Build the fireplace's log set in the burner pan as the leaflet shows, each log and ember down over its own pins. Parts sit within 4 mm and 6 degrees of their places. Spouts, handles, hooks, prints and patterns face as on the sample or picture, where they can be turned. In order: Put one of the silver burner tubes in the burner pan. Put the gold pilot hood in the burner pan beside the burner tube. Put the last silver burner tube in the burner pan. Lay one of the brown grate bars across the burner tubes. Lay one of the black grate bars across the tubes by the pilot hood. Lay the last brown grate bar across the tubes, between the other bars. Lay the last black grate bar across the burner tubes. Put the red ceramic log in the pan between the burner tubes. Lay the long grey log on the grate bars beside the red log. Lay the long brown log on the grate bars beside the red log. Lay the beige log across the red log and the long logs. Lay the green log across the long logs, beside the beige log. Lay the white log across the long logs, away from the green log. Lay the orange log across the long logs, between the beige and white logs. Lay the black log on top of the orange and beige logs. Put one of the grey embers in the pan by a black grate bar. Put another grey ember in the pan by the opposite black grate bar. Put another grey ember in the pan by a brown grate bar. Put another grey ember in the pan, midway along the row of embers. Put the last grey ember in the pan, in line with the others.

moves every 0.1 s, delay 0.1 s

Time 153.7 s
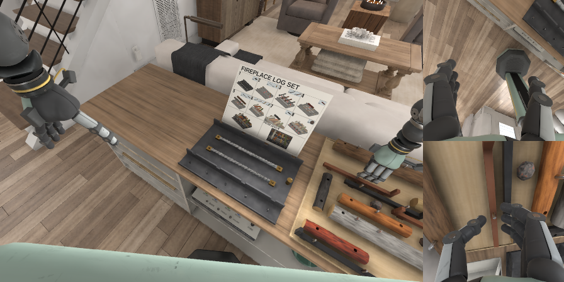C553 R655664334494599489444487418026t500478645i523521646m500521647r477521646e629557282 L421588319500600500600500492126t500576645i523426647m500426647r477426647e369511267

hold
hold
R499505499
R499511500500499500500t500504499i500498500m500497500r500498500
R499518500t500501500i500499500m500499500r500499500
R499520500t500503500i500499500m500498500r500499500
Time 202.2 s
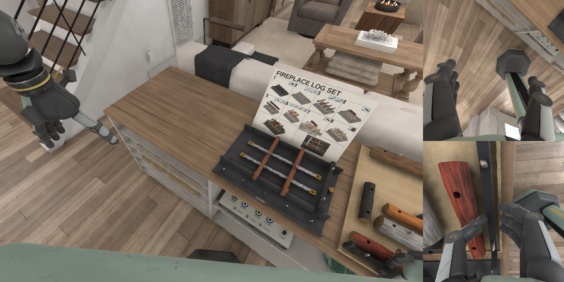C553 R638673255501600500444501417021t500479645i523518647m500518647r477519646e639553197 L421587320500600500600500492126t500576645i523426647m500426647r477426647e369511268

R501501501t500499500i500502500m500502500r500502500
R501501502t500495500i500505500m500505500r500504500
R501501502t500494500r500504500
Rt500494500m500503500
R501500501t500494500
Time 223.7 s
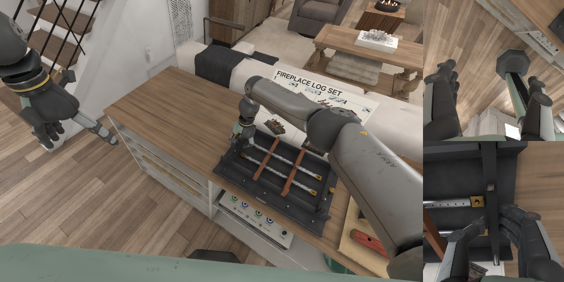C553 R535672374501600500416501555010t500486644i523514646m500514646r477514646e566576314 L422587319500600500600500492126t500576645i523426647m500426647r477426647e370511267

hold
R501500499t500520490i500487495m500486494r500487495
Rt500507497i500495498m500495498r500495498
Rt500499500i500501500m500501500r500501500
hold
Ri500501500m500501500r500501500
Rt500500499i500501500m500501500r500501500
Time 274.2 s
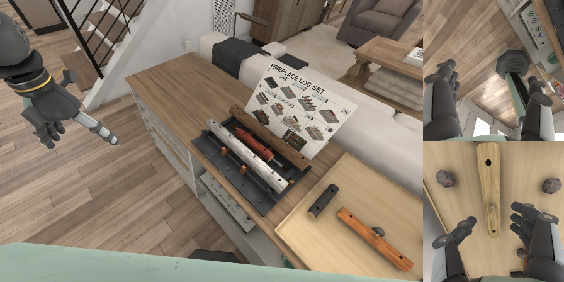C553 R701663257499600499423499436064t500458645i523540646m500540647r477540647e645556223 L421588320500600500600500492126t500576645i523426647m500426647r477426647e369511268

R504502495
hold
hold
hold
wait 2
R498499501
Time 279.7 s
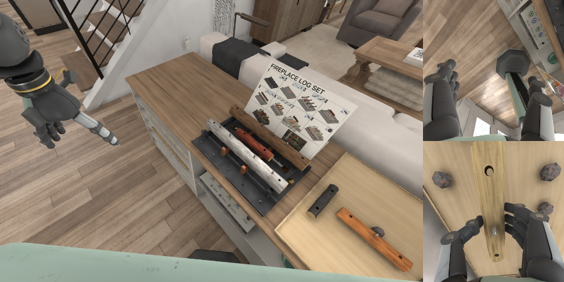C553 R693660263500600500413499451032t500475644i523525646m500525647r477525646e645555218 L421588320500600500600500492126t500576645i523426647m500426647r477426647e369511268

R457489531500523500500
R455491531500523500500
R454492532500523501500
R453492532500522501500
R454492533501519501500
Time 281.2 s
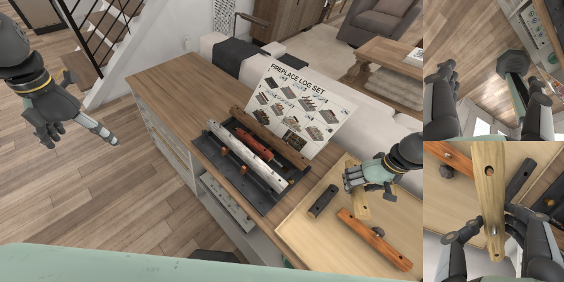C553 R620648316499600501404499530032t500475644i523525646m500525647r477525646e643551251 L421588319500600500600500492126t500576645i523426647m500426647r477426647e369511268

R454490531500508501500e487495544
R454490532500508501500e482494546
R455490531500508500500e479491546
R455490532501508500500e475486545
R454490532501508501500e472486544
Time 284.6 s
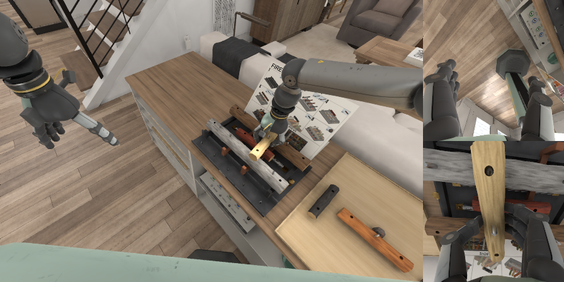C553 R557650362499600502424498565032t500475644i523525646m500525646r477525647e600549307 L422588319500600500600500492126t500576645i523426647m500426647r477426647e369511267

R500508499
R500505499
hold
hold
hold
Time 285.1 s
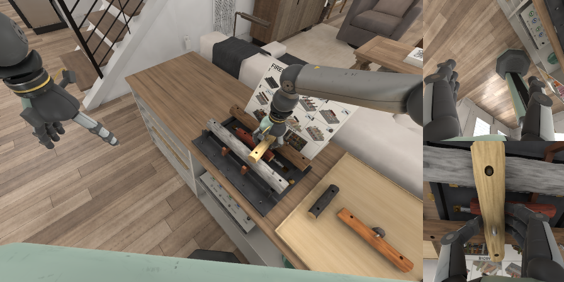C553 R557653362499600502424498565033t500475644i523525646m500525647r477525647e600551307 L422588319500600500600500492126t500576645i523426647m500426647r477426647e370511267

hold
R501500499t500515496i500491498m500490498r500491498
Rt500499500i500499500m500499500r500499500
Ri500501500m500501500r500501500
hold
Rt500500499i500501500m500501500r500501500
Ri500501500m500501500r500501500
Rt500496500i500505500m500505500r500505500
Rt500494501i500506500m500506500r500506500
Rt500494501i500504500m500504500r500504500
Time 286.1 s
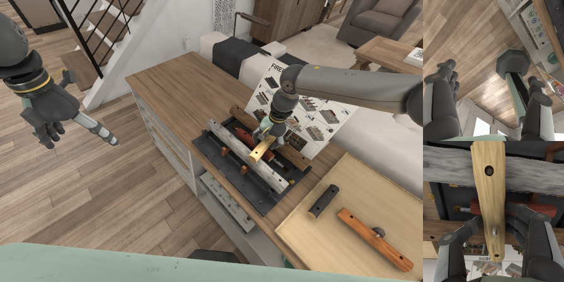C553 R557653362499600502424498565043t500470644i523530646m500530647r477530647e600551307 L422588319500600500600500492126t500576645i523426647m500426647r477426647e370511267

hold
R501497499t500498500
R501493499
R500485499e500490500
R500476499e501483499
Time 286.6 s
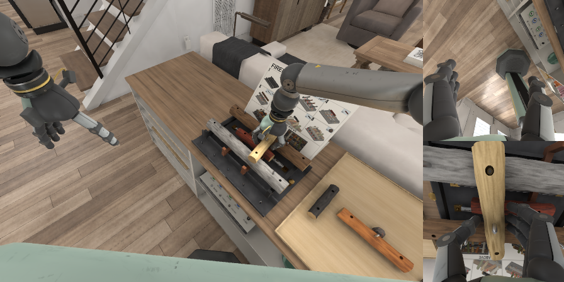C553 R557650362498600502424498565048t500466645i523532646m500532647r477532647e600548307 L422588319500600500600500492126t500576645i523426647m500426647r477426647e369511267

R502470496
R505466493e505476495
R510470487e510475491
R516479480e518482486
R522495473
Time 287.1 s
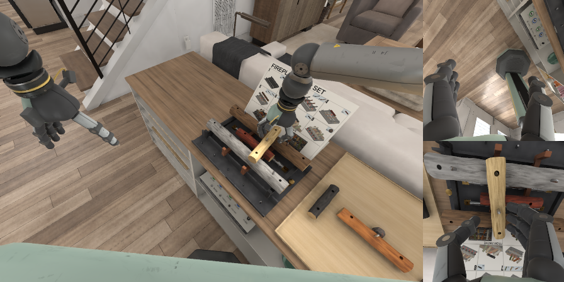C553 R562635356499600502424498565048t500466645i523532646m500532647r477532647e606537302 L422588319500600500600500492126t500576645i523426647m500426647r477426647e370511267

R526509469499500500500
R525520470499500499500
R520523476499500499500
R513520484
R507514491499500500500
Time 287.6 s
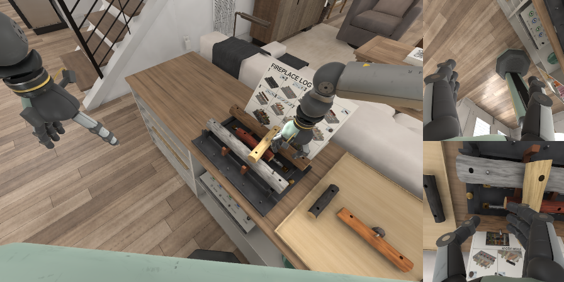C553 R572645344500600501424499565048t500466645i523532646m500532647r477532647e618542294 L421588319500600500600500492126t500576645i523426647m500426647r477426647e369511267

R503508495
hold
hold
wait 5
B500501496
R500500499 B498502482
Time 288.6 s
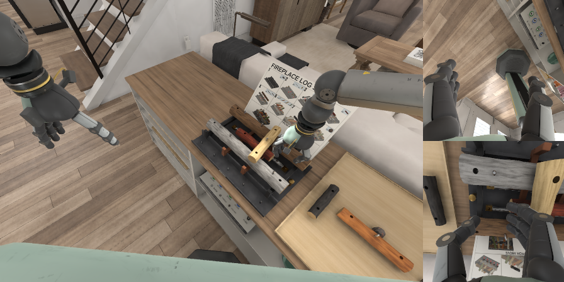C553 R572646343500600500424500565048t500466645i523532646m500532647r477532647e618543294 L422588319500600500600500492126t500576645i523426647m500426647r477426647e369511267

B496503464
B495504448
B494505440
B494504439
B495504447
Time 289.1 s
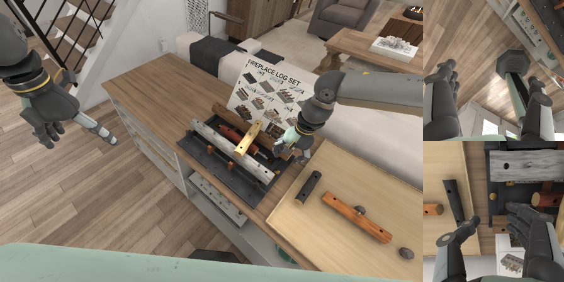C553 R572647343500600500424500565048t500466645i523532646m500532647r477532647e620543290 L421588319500600500600500492126t500576645i523426647m500426647r477426647e370511270

B496503460
R499499500 B497502476
hold
hold
hold
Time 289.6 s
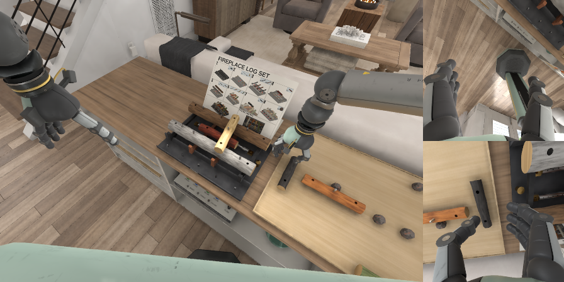C553 R572646343499600500424499565048t500466645i523532646m500532647r477532647e618543294 L422588319500600500600500492126t500576645i523426647m500426647r477426647e370511267

hold
hold
hold
R503499496500498500500t500501500i500499500m500499500r500499500
R507500492500496500500t500505499i500498499m500497499r500497499
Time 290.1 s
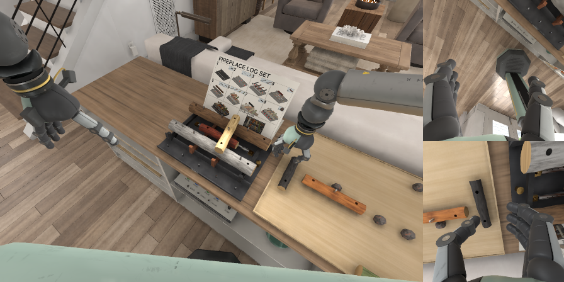C553 R572646343499600500424500565048t500466645i523532646m500532647r477532647e619543293 L421588319500600500600500492126t500576645i523426647m500426647r477426647e369511267

R513502486500493500500t500501500i500499500m500499500r500499500
R520504479500490500500
R528507472500486500500
R533510467500483500500
R536513462500481500500
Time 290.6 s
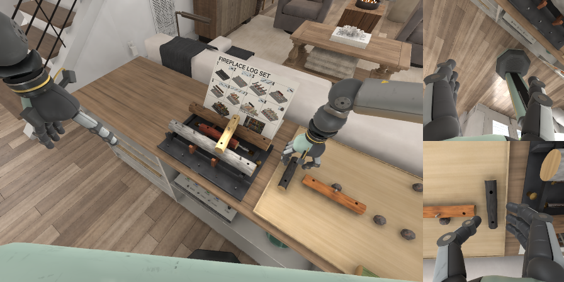C553 R583649333499600500413500549045t500468645i523531646m500531647r477531647e629544282 L422588319500600500600500492126t500576645i523426647m500426647r477426647e369511267

R537513461501480500500
R538513461500480500500
R538513461500480500500
R539512460500480499500
R539511460500479499500e516516447 Le501500502
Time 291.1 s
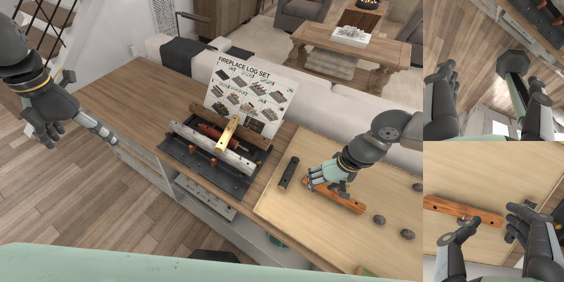C553 R603656312499600500401499514046t500468645i523531646m500531647r477531647e642549256 L421588319500600500600500492126t500576645i523426647m500426647r477426647e369511267

R539509460500479500500
R541508459500479499500
R539506461500479499500
R538505459500479499500
R535504458500479500500
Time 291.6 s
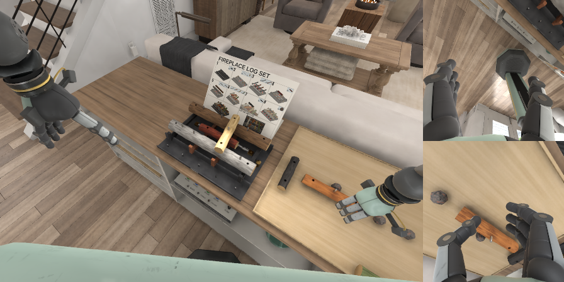C553 R624661291499600500403499475046t500468645i523531646m500531647r477531647e646555227 L421588319500600500600500492126t500576645i523426647m500426647r477426647e369511268

R532503455500479500500
R526501453500479499500e490505449
R520500450500479499500e486505449
R512499447500480499500e482502448
R506498447500481500500e479498450
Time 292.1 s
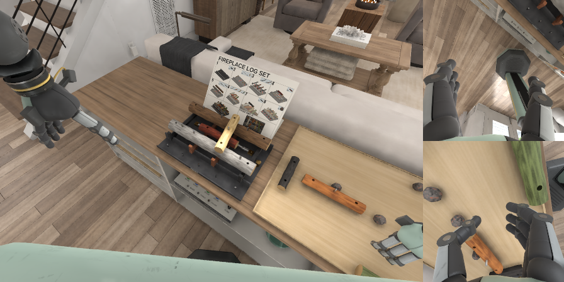C553 R639662266499600500420499440046t500468645i523531646m500531647r477531647e639557198 L421587320500600500600500492126t500576645i523426647m500426647r477426647e369511268

R502499448500483500500e477495454
R500500453500485499500e477494461
R499502463500488499500e481494471
R500502473500491500500e485497479
R500502482500494500500
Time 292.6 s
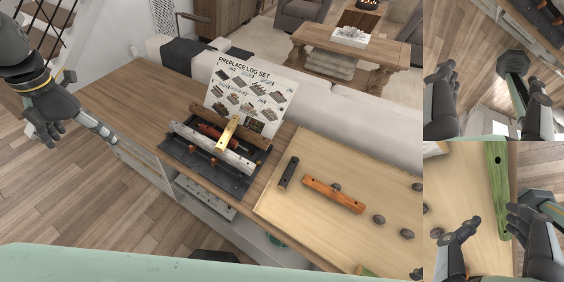C553 R640663241500600500440499420046t500468645i523531646m500531647r477531647e628555178 L422588320500600500600500492126t500576645i523426647m500426647r477426647e369511269

R500502490500497500500
hold
hold
R499500500
hold
R500500499
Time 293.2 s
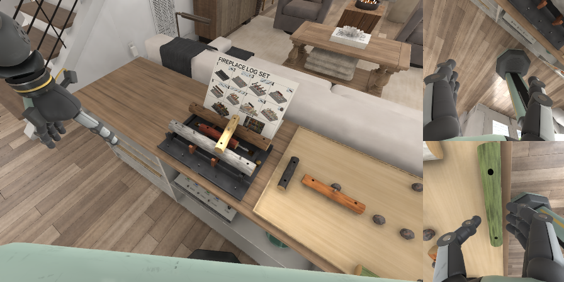C553 R640664238500600499442499418046t500468645i523531646m500531647r477531647e627555177 L421588320500600500600500492126t500576645i523426647m500426647r477426647e369511268

R500503499
R499509500
R499516500
R499521500
R499521500500499500500e505508507
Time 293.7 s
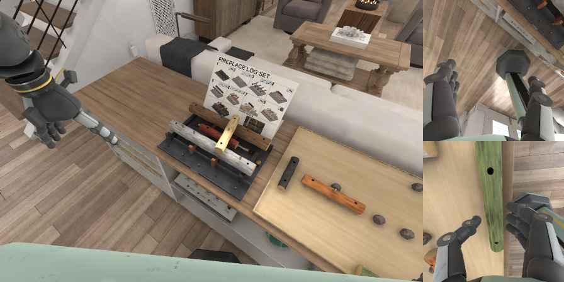C553 R640670239500600499442499418046t500468645i523531646m500531647r477531647e629557179 L421588320500600500600500492126t500576645i523426647m500426647r477426647e369511268

R499517499e503508505
R499511499
R500506499
hold
R499500500
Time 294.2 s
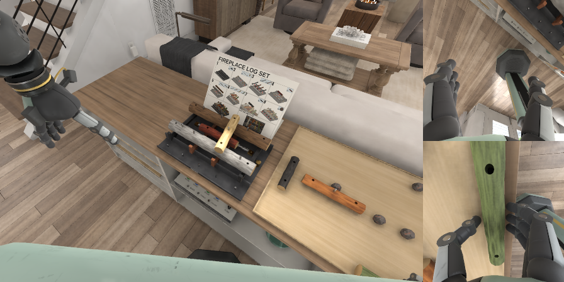C553 R640676239500600499443499418046t500468645i523531646m500531647r477531647e630559181 L421588320500600500600500492126t500576645i523426647m500426647r477426647e369511268

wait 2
Rt500501500i500499500m500498500r500498500
Rt500505500i500495500m500494500r500494500
Rt500508500i500492500m500491500r500491500
Rt500511500i500489500m500489500r500489500
Rt500506500i500496500m500499499r500499499
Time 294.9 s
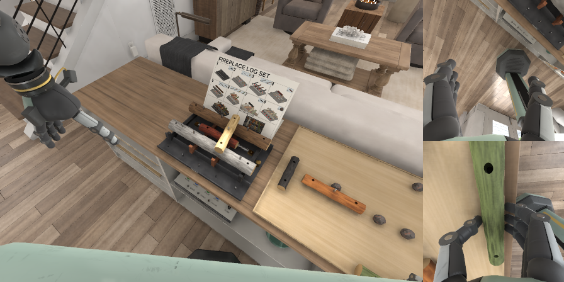C553 R640676239500600499443499418035t500472645i523525647m500524647r477524647e630559181 L421588320500600500600500492126t500576645i523426647m500426647r477426647e369511268

Rt500511497i500497499m500495498r500496498
Rt500523491i500491497m500489496r500490496
Rt500530486i500485495m500483495r500483495
Ri500485495
Rt500530487i500482494m500481494r500481494
Rt500529487
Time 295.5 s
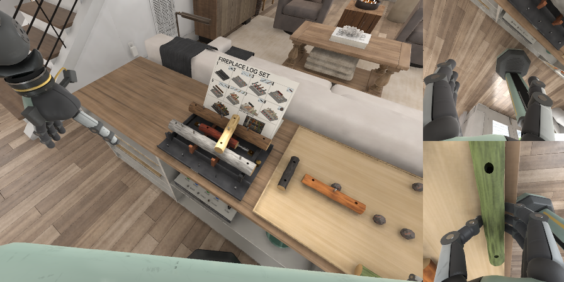C553 R640676239500600499443499418032t500475644i523525646m500525647r477525646e630559181 L421588320500600500600500492126t500576645i523426647m500426647r477426647e369511268

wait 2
R500495499
R499490501
R497486507500501500500
R495482514500502500500
R493481526500502500500e509502514
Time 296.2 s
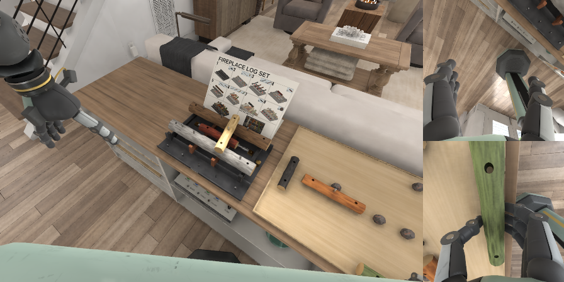C553 R639671242500600499442499419032t500475644i523525646m500525647r477525646e630557182 L421588320500600500600500492126t500576645i523426647m500426647r477426647e369511269

R491482537500503500500e515504524
R489485546500504500500e520505536
R487488551500504500500
R486489552500504500500
R484489551500505500500
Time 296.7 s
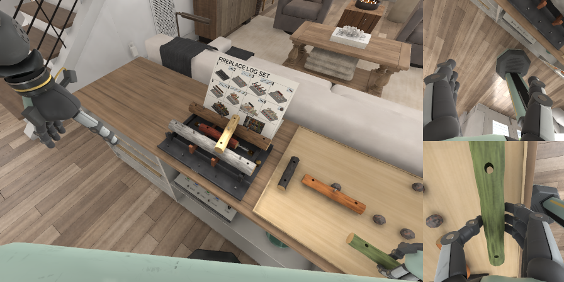C553 R633664264500600499437499422032t500475644i523525646m500525647r477525646e641558202 L421588320500600500600500492126t500576645i523426647m500426647r477426647e369511268

R479488550500507500500
R475488547500509500500
R469488543501510501500
R464487540501512501500
R461488537500513500500
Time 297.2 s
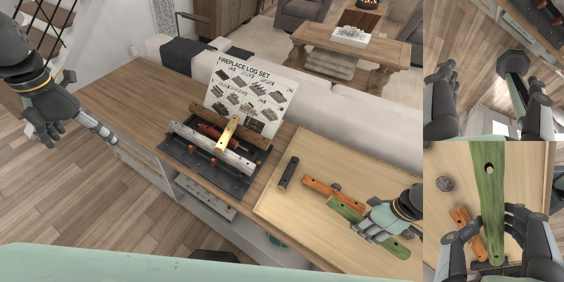C553 R618658292499600500424499435032t500475644i523525646m500525647r477525646e646554231 L421588319500600500600500492126t500576645i523426647m500426647r477426647e369511268

R458488536500514500500
R458487535500515500500
R458486536501515500500
R458487535501514500500e482489554
R458487535500514501500e477488555
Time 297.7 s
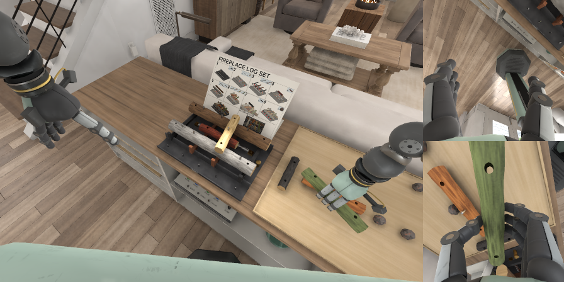C553 R596653311500600500410500457032t500475644i523525646m500525647r477525646e640550261 L421588319500600500600500492126t500576645i523426647m500426647r477426647e369511268

R459486535500515501500
R459487535500515500500
R458487535500514500500
R458488535500514500500
R458488536501515500500e462491542
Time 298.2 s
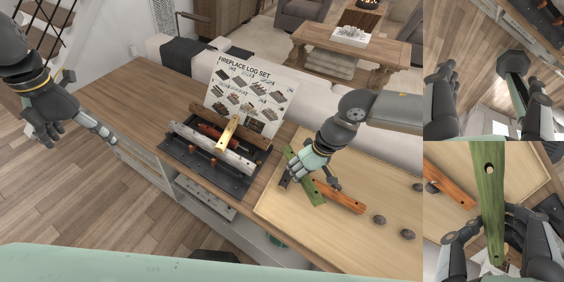C553 R576646329500600500402500480032t500475644i523525646m500525647r477525646e625547287 L421588319500600500600500492126t500576645i523426647m500426647r477426647e369511267

R459489535501515500500e459488539
R458489536501515501500e454486537
R459491535500514501500e455490532
R459491536500514500500e452496530
R460494534500514500500
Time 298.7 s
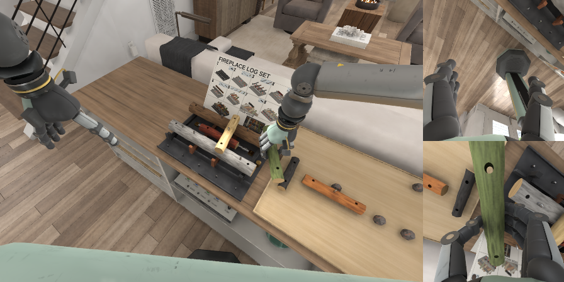C553 R551642351500600500401500511032t500475644i523525646m500525647r477525646e602541306 L422588319500600500600500492126t500576645i523426647m500426647r477426647e369511267

R464498531501513500500
R470503525501511500500e458503517
R478506518501508500500e465499512
R486507512501505500500
R494507506
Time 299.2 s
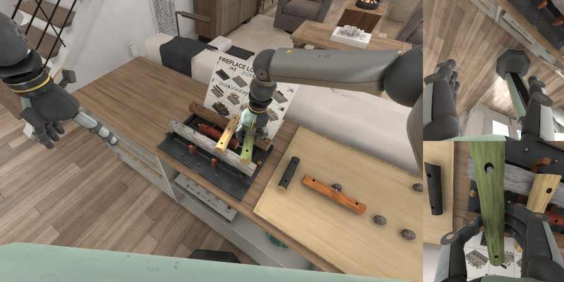C553 R537643364501600500404501528032t500475644i523525646m500525647r477525646e582543314 L422588319500600500600500492126t500576645i523426647m500426647r477426647e370511267

R500505501
R502502499
R501500498
hold
hold
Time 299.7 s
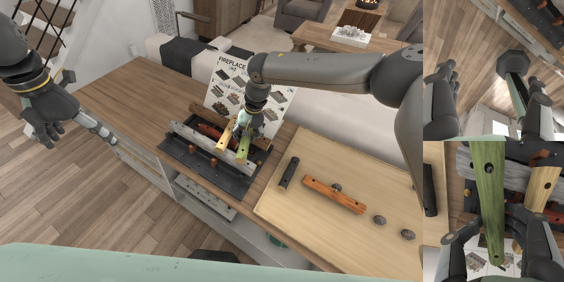C553 R536646365501600500404501529032t500475644i523525646m500525647r477525646e581544314 L422588319500600500600500492126t500576645i523426647m500426647r477426647e369511267

hold
hold
R502498498
hold
R502498498
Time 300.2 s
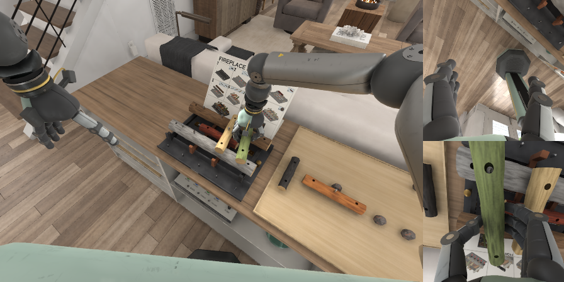C553 R536646364501600500404500529032t500475644i523525646m500525647r477525646e582544314 L422588319500600500600500492126t500576645i523426647m500426647r477426647e370511267

R502499499
hold
hold
R500499499500501501500
R500501499
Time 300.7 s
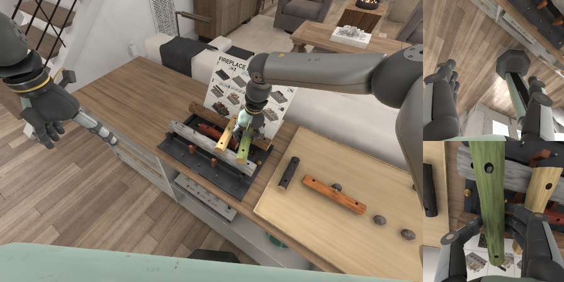C553 R536646365500600500405500530032t500475644i523525646m500525647r477525646e582544314 L422588319500600500600500492126t500576645i523426647m500426647r477426647e370511267

R500503499500500502500
R500504499501500502500
R501505499
R501507499
R501509499
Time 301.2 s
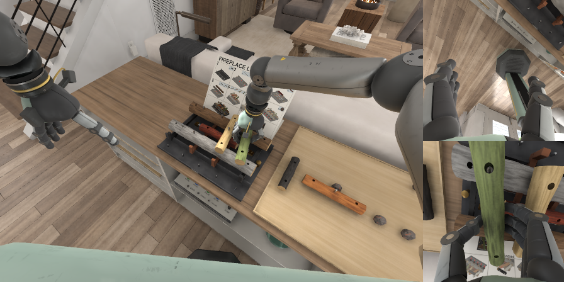C553 R536650365498600501405498530032t500475644i523525646m500525647r477525646e583546314 L422588319500600500600500492126t500576645i523426647m500426647r477426647e369511267

R500510498
R500508498
R501504499
R502501499
hold
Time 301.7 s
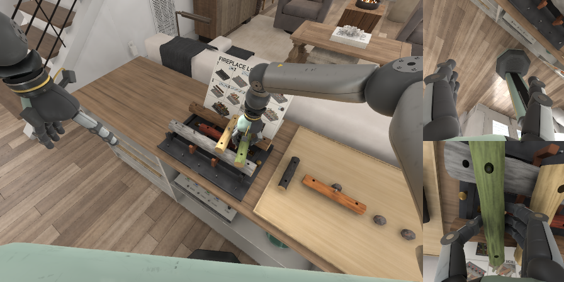C553 R536653365498600501405498530032t500475644i523525646m500525647r477525646e583549314 L422588319500600500600500492126t500576645i523426647m500426647r477426647e370511267

hold
R501501499t500515495i500490497m500490498r500491498
Rt500500501i500499500m500499500r500499500
Rt500499500i500501500m500501500r500501500
hold
Rt500500499i500501500m500501500r500501500
Ri500501500m500501500r500501500
Rt500496500i500505500m500505500r500505500
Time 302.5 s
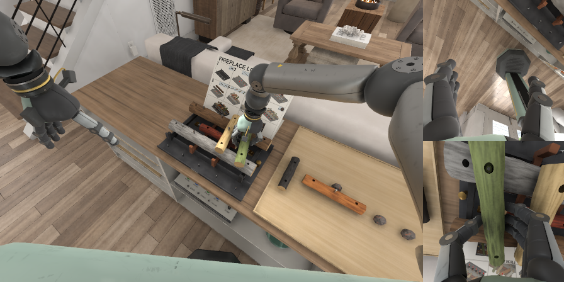C553 R536653365498600501405498530037t500472644i523527647m500527647r477527647e582549314 L422588319500600500600500492126t500576645i523426647m500426647r477426647e370511267

Rt500493501i500505500m500506500r500506500
Rm500504500r500504500
Rt500496501
Rt500499500
hold
R501496499
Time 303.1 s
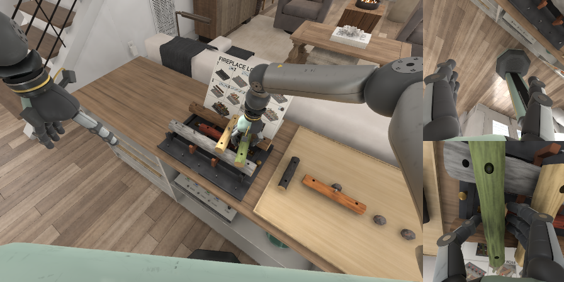C553 R536653365498600501405498530048t500467645i523532647m500532647r477532647e582549314 L422588319500600500600500492126t500576645i523426647m500426647r477426647e370511267

R501493499
R501486498
R502478498
R505473496
R511472491e513481494
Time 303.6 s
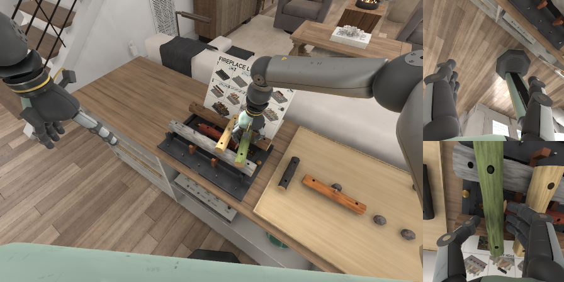C553 R537644364498600501405498530047t500467645i523532647m500532647r477532647e585544313 L422588319500600500600500492126t500576645i523426647m500426647r477426647e370511267

R521476485500501500500
R531483479499502500500
R539491474499502500500
R545498471500503500500
R546504469e543501474
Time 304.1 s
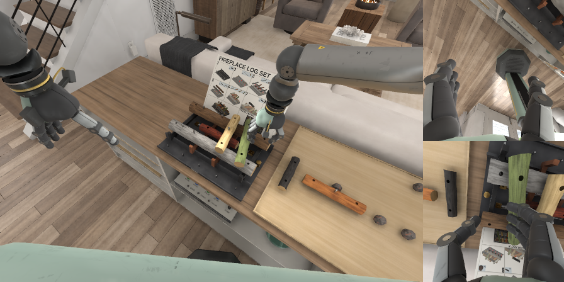C553 R553637353498600501406498533047t500467645i523532647m500532647r477532647e604539304 L422588319500600500600500492126t500576645i523426647m500426647r477426647e370511267

R546506469499502500500e540500472
R547508469499503500500e539502469
R546511469e536506468
R545512469500502499500e533507467
R546512468500503499500e532508464
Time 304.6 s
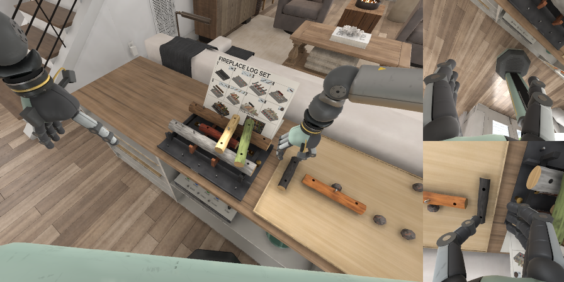C553 R578643337498600501407498537047t500467645i523532647m500532647r477532647e625541286 L421588319500600500600500492126t500576645i523426647m500426647r477426647e369511267

R546511469e528508463
R546511469499502500500e526508461
R546510469499503500500e523509460
R546510469500503499500e521509458
R546510469500502499500e519511456
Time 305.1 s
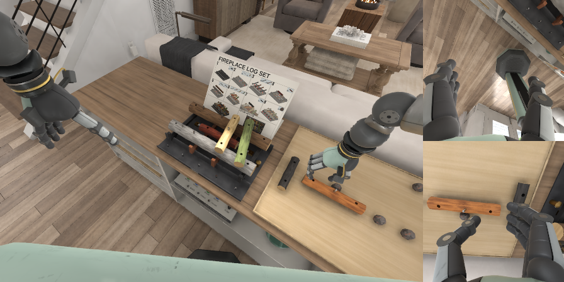C553 R603649320499600500409499542047t500467645i523532647m500532647r477532647e639545263 L421588319500600500600500492126t500576645i523426647m500426647r477426647e369511267

R546509469500502500500e515511456
R546509469500502500500
R546508469500503499500
R547507469
R546507469500502499500
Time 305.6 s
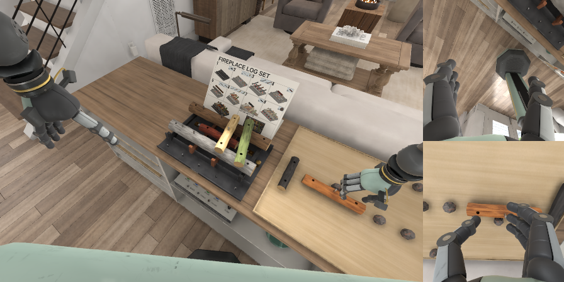C553 R628654304499600500411499545047t500467645i523532647m500532647r477532647e646552239 L421588319500600500600500492126t500576645i523426647m500426647r477426647e369511268

R547507468500503499500
R546506469499503499500
R545506469499502500500
R546505469500502500500
R546505468500503499500
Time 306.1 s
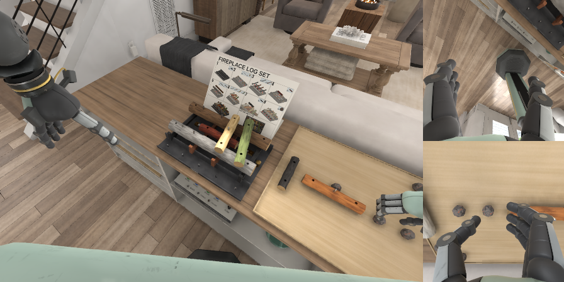C553 R656658285499600500413499550047t500467645i523532647m500532647r477532647e645556221 L421588319500600500600500492126t500576645i523426647m500426647r477426647e369511268

R545504469500503499500
R546504469500502499500
R546504469500502499500
R544504470500503499500
R543504470
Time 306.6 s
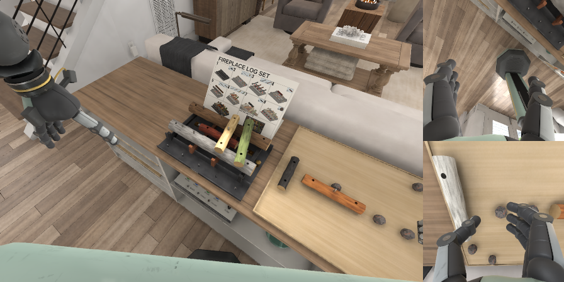C553 R681661269499600500416499554047t500467645i523532647m500532647r477532647e644557215 L421588320500600500600500492126t500576645i523426647m500426647r477426647e369511268

R538504474500502499500
R530505479
R520504486
R511503491499501499500
R505501496
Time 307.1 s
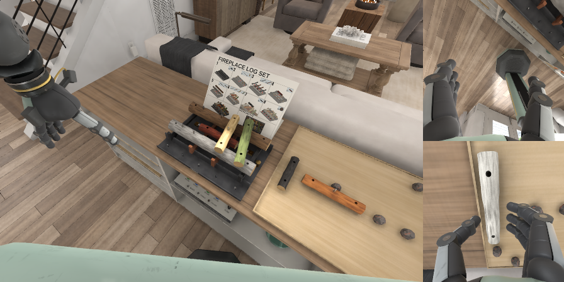C553 R694664261500600499417500555047t500467645i523532647m500532647r477532647e645556218 L421588320500600500600500492126t500576645i523426647m500426647r477426647e369511268

R501500498
hold
hold
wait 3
R497498500
hold
